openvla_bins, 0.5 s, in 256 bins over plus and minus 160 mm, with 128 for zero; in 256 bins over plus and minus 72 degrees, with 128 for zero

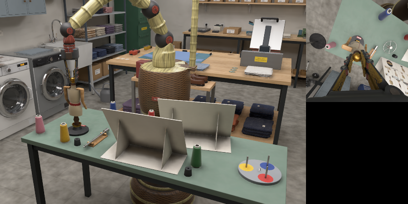R -468 -134 1682, 0 94 35, 100 -3 8, 25. Base. Camera 805, 1 -94 -35

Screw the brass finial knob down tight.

128 128 128 129 220 164 30 128 128 128
